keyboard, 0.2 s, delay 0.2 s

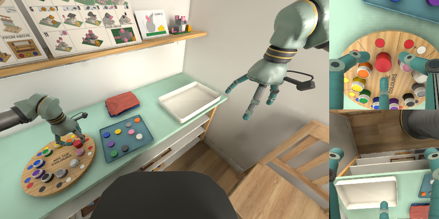R 302 267 319, 0 100 0, -100 0 -1, 142, tips 0 -82 147, 71 41 147, -71 41 147. L -455 523 322, 0 100 0, 96 0 -28, 57, tips 0 37 147, 32 -18 147, -31 -18 146. Base. Camera 1381, 0 69 72, 100 0 0

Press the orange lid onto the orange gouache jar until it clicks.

R> w1 L> d37 f1 w25 e3 x10 thumb 0 -1 0 middle 1 0 -1
